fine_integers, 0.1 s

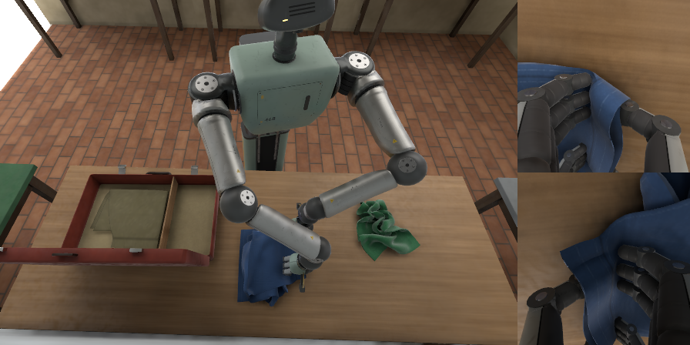R 534 -30 17, -6 -6 -100, -26 -96 8, 14, tips 0 -10 136, 23 25 144, 0 22 144, -23 23 144. L 411 8 18, 2 -8 -100, 25 96 -7, 15, tips 0 10 137, 23 -23 144, 0 -22 144, -23 -22 144. Base. Camera 701 -230 1100, -50 12 -86, 23 97 1
53423,-3021,1746,30450,-3999,-849,1444,0,-981,13649,2303,2510,14403,0,2234,14371,-2303,2277,14377,41125,757,1820,3957,30795,-1162,1492,0,1031,13672,2303,-2288,14364,0,-2231,14357,-2303,-2204,14364,0,0,0

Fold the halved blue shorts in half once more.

53275,-3241,1651,30464,-3992,-890,401,0,-781,13949,2303,1610,14403,0,1534,14371,-2303,1561,14293,41159,547,1743,3955,30787,-1181,369,0,831,13872,2303,-1483,14298,0,-1475,14284,-2303,-1472,14302,-1,-3,3
